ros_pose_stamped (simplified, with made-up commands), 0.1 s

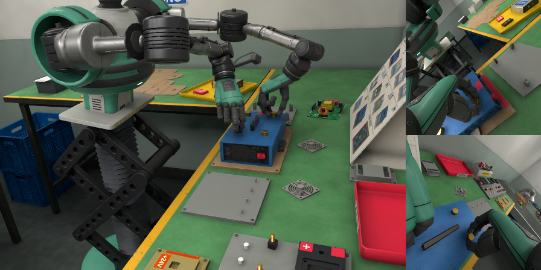R 413 -27 92, 0 -1 -100, 46 -89 1, 15, tips 15 31 124, 24 60 126, 7 61 125, -10 40 66, -21 39 59. L 498 108 90, 0 0 -100, 99 -13 0, 15, tips 15 -31 124, 24 -61 126, 6 -61 126, -10 -40 66, -22 -39 59. Base. Camera 670 -931 492, -34 85 -41, 94 34 -8
right_pose: {position: {x: 0.4127, y: -0.0271, z: 0.0920}, orientation: {x: 0.972, y: 0.237, z: 0.001, w: 0.004}}
right_gripper: {position: 0.0147}
right_thumb: {thumb_x: 0.0154, thumb_y: 0.0306, thumb_z: 0.1240}
right_index: {index_x: 0.0242, index_y: 0.0596, index_z: 0.1255}
right_middle: {middle_x: 0.0066, middle_y: 0.0609, middle_z: 0.1254}
right_ring: {ring_x: -0.0099, ring_y: 0.0399, ring_z: 0.0658}
right_little: {little_x: -0.0210, little_y: 0.0393, little_z: 0.0592}
left_pose: {position: {x: 0.4982, y: 0.1083, z: 0.0900}, orientation: {x: -0.751, y: -0.660, z: -0.001, w: 0.001}}
left_gripper: {position: 0.0147}
left_thumb: {thumb_x: 0.0148, thumb_y: -0.0313, thumb_z: 0.1241}
left_index: {index_x: 0.0238, index_y: -0.0610, index_z: 0.1257}
left_middle: {middle_x: 0.0061, middle_y: -0.0610, middle_z: 0.1260}
left_ring: {ring_x: -0.0099, ring_y: -0.0402, ring_z: 0.0658}
left_little: {little_x: -0.0217, little_y: -0.0388, little_z: 0.0593}
base: {forward: 0.0000, left: 0.0000, turn_left: 0.000}

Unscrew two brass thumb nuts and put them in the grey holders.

right_pose: {position: {x: 0.4129, y: -0.0268, z: 0.0917}, orientation: {x: 0.936, y: 0.352, z: 0.001, w: 0.003}}
right_gripper: {position: 0.0091}
right_thumb: {thumb_x: 0.0154, thumb_y: 0.0315, thumb_z: 0.1240}
right_index: {index_x: 0.0238, index_y: 0.0562, index_z: 0.1256}
right_middle: {middle_x: 0.0065, middle_y: 0.0572, middle_z: 0.1252}
right_ring: {ring_x: -0.0100, ring_y: 0.0399, ring_z: 0.0657}
right_little: {little_x: -0.0212, little_y: 0.0395, little_z: 0.0583}
left_pose: {position: {x: 0.4980, y: 0.1096, z: 0.0896}, orientation: {x: -0.666, y: -0.746, z: -0.005, w: 0.001}}
left_gripper: {position: 0.0102}
left_thumb: {thumb_x: 0.0148, thumb_y: -0.0323, thumb_z: 0.1246}
left_index: {index_x: 0.0237, index_y: -0.0568, index_z: 0.1255}
left_middle: {middle_x: 0.0061, middle_y: -0.0588, middle_z: 0.1256}
left_ring: {ring_x: -0.0099, ring_y: -0.0403, ring_z: 0.0658}
left_little: {little_x: -0.0214, little_y: -0.0387, little_z: 0.0593}
base: {forward: -0.0001, left: -0.0001, turn_left: 0.000}
